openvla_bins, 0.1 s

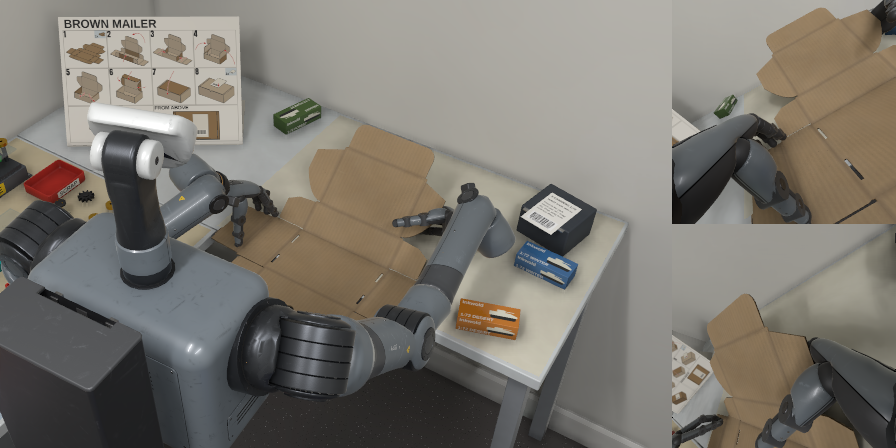R 146 -11 1736, -94 1 35, 35 -15 93, 96, tips 17 -13 122, 29 105 124, 6 107 125, -18 107 121. L -173 2 1790, 17 78 60, -55 58 -60, 95, tips 17 9 123, 29 -102 125, 6 -103 124, -18 -102 121. Base. Camera 2035, 2 -74 -67

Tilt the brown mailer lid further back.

128 128 128 128 128 128 255 128 128 128 128 128 128 128 128 128 128 128 128 126 131 132 128 128 128 253 128 128 128 128 128 128 128 128 128 128 128 128 128 128 128
